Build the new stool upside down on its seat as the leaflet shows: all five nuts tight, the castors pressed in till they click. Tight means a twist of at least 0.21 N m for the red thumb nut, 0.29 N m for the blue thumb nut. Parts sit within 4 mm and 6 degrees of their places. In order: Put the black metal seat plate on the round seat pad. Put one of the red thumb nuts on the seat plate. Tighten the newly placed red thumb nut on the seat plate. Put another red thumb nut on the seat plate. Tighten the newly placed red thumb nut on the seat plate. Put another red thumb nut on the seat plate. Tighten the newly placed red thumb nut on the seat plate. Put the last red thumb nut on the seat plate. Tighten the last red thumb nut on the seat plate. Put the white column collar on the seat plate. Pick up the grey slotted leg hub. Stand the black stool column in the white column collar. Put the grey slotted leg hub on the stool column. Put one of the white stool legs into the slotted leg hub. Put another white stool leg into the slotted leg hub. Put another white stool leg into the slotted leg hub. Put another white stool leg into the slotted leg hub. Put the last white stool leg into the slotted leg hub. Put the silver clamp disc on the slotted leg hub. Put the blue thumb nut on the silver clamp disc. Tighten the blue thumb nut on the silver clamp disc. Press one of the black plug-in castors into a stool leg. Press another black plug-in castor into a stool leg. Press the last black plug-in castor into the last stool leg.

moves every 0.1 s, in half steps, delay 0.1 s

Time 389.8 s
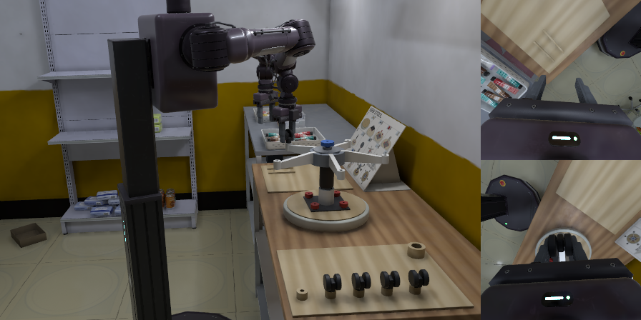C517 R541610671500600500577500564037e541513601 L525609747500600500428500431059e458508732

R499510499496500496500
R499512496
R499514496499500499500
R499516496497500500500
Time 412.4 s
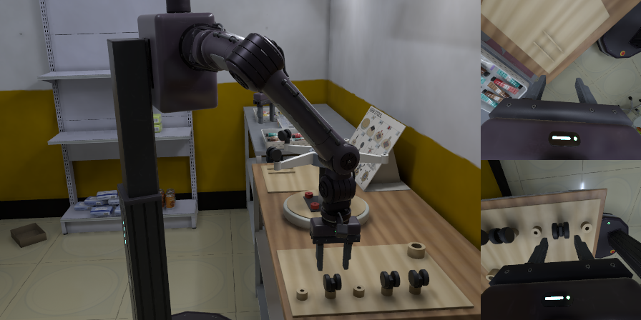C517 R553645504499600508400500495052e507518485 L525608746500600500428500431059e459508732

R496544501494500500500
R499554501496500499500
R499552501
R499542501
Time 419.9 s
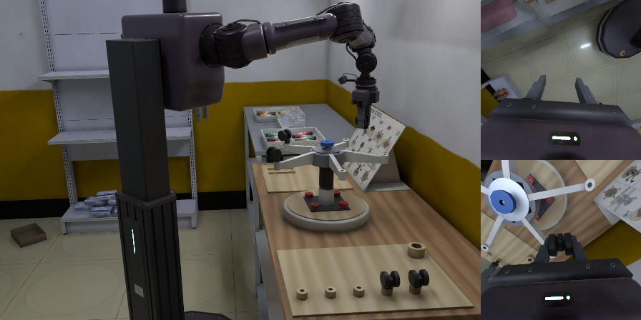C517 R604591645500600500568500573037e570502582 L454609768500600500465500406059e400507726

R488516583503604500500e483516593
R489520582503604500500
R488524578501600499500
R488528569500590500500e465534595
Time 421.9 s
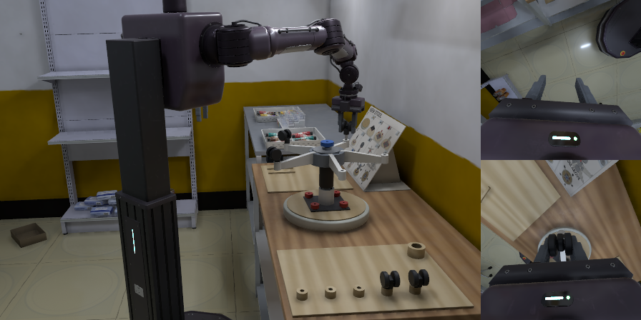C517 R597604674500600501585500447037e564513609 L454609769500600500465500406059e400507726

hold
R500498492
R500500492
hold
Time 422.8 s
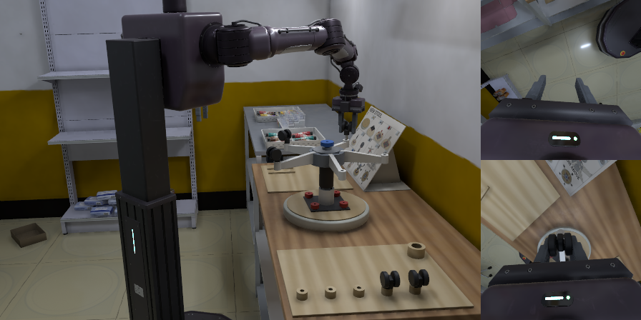C517 R598604674500600501585500447037e565513609 L453609768500600500465500406059e400507726

R497508497
R499508496
R499510496
R499512493
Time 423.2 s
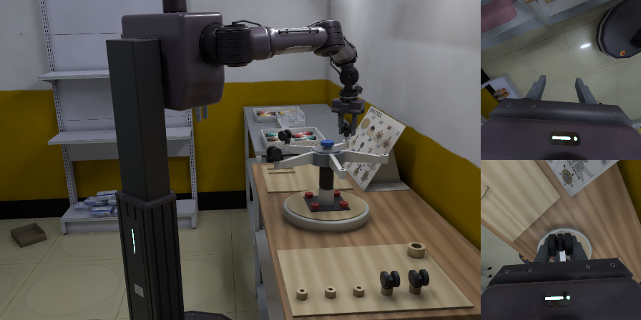C517 R598606674501600502585500447037e564514609 L453609769500600500465500406059e400507726

R499510496
R499508496
R499510496
R499508496
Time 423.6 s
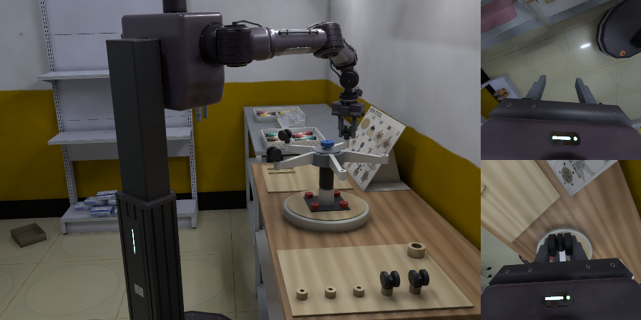C517 R598609674500600501585500447037e564516610 L454609768500600500465500406059e400507726

hold
hold
hold
R497502494499500499500
R499506496497500500500
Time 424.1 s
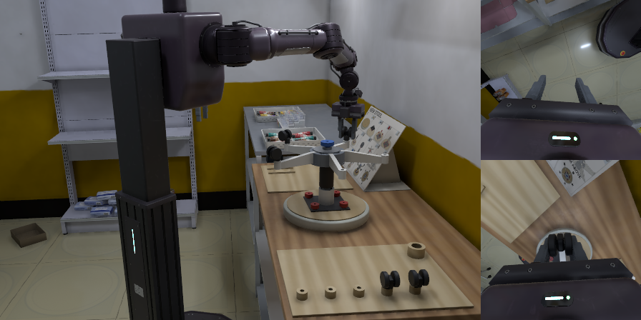C517 R598610674501600501585500447037e564516610 L453609769500600500465500406059e400507726

R497510497496500501500
R499512499497502503500
R497514497497500503500
R497516494
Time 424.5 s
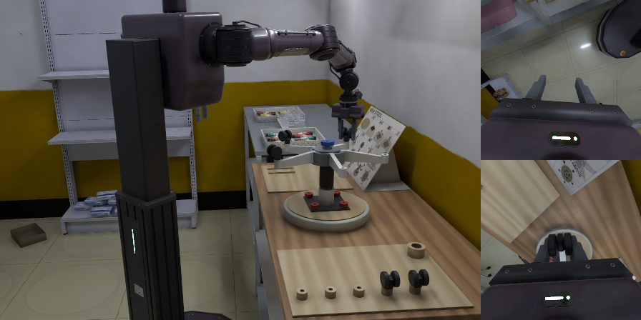C517 R598611675500600498585499447037e562517614 L453609769500600500465500406059e400507726

R497518494499500501500
R499522493
R499524493499500501500
R499528493
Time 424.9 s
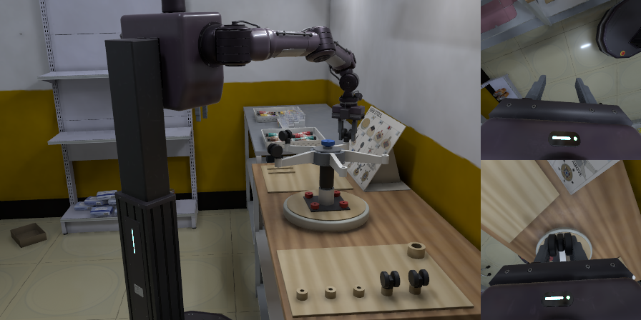C517 R598612675499600497585499447037e560519617 L453609768500600500465500406059e400507726

R499530493499500501500
R501498496500500500500
hold
R501502496
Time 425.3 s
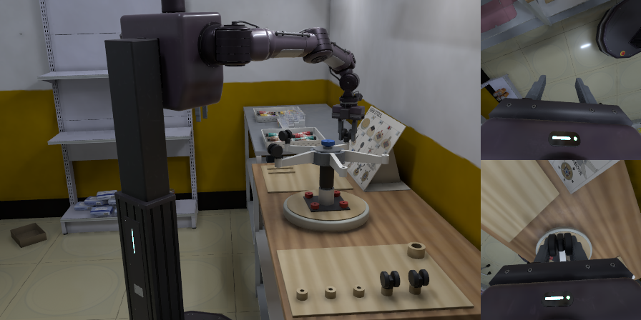C517 R598612675499600496585499447037e558520620 L453609769500600500465500406059e400507726

hold
hold
hold
R497498494504498499500
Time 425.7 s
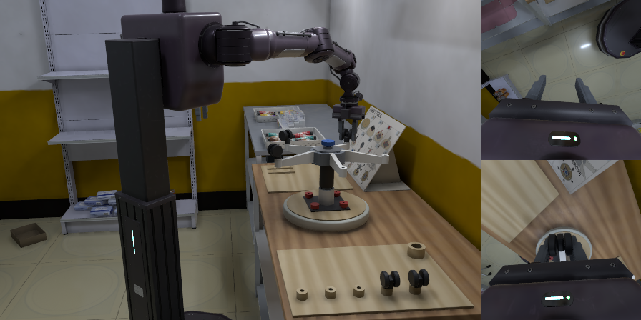C517 R598612675499600496585499447037e559520619 L453609768500600500465500406059e400507726

R496490493506498497500
R496486493508498497500
R496484493508498497500
R497488494
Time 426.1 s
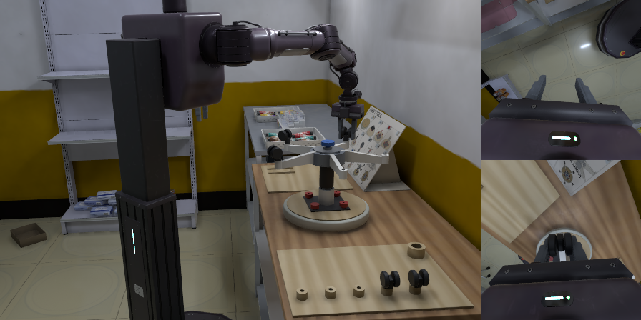C517 R598610674501600500585500447037e563517613 L454609769500600500465500406059e400507726

hold
hold
R499496499
R497496497500498500515
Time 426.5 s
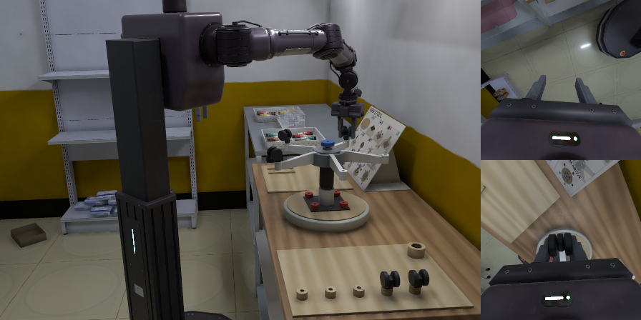C517 R597609674501600501585499447037e564516610 L453609768500600500465500406059e400507726

R499496496
hold
hold
hold
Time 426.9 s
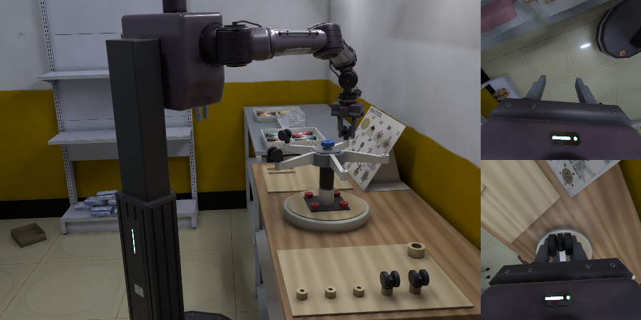C517 R597609674502600502585500448043e564516610 L453609768500600500465500406059e400507726

hold
hold
hold
hold
R499474496
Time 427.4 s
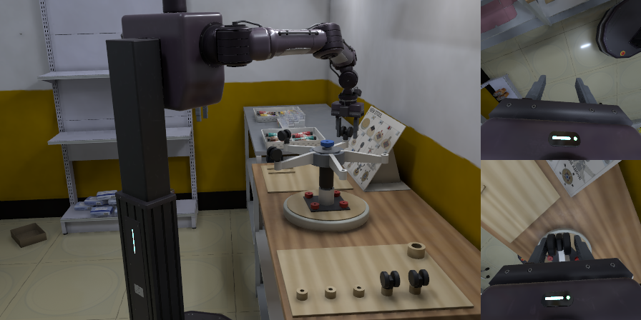C517 R597609674501600501585499448052e564516610 L453609768500600500465500406059e400507726

R497446494
R497426486500494500500e503450489
R498422470500484500500e504436476
R497436435500462500500e514438438
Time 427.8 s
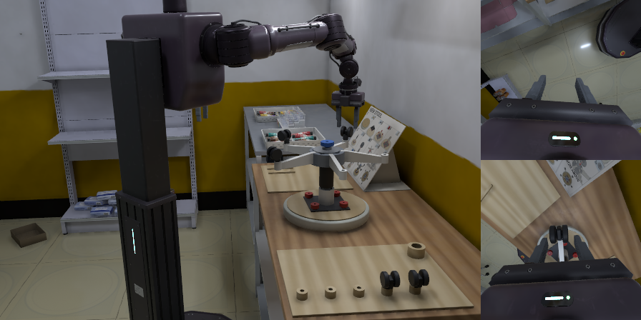C517 R597597673502600501587499451052e565510607 L454609769500600500465500406059e400507726

R494460395500440500500e522456404
R495486377500428500500e518472388
R494504376500424500500e511492390
R493516377500424500500e505510395
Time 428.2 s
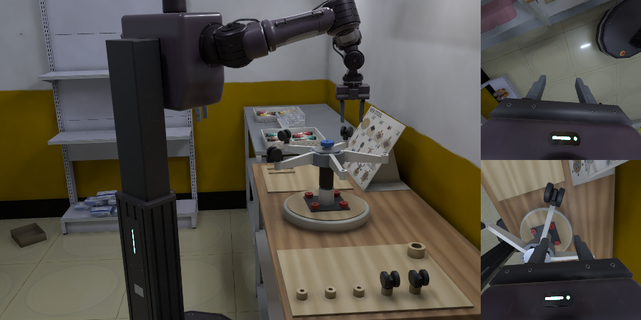C517 R596590651501600502600499496052e569498586 L453609768500600500465500406059e400507726

R493522380497424500500e497512398
R493528380499424499500e488516401
R491530381499426499500e481524402
R491534381499426499500e476542405
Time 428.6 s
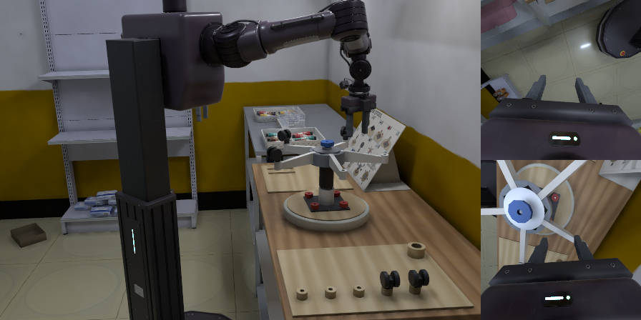C517 R595595625501600503586498551052e568501560 L454609768500600500465500406059e400507726

R493536383500426500500e467552403
R493540383500426500500e460554410
R494540384500426497500e452552418
R493540385500428497500e446544427
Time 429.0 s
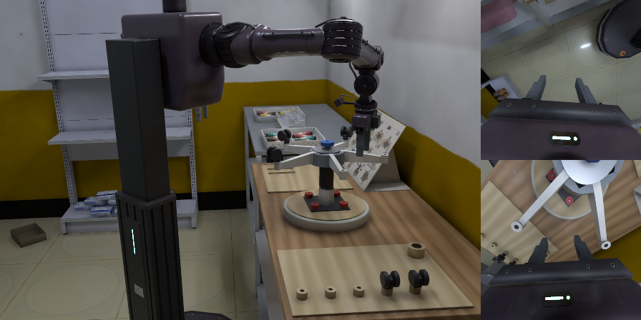C517 R594604599500600504545497589052e560512537 L454608768500600500465500406059e400507726

R491542387500428497500e445530434
R491544387500428497500e446516444
R493546385497428497500e448510454
R494544387499428496500
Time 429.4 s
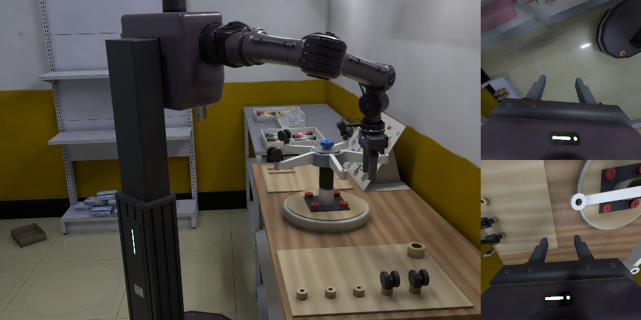C517 R592614573500600504492496600052e547520521 L454609768500600500465500406059e400507726

R494546390500428497500
R491548390501428499500
R491548390501428499500e470496482
R491548390501430496500e480496486
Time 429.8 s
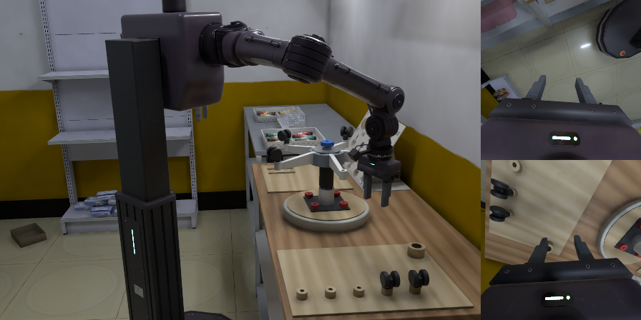C517 R591624549499600504441496581052e536520513 L454608768500600500465500406059e400507726

R493550391501430496500e490494493
R491550390500430497500
R494548393501430496500e524478513
R494548398501434496500e544472524
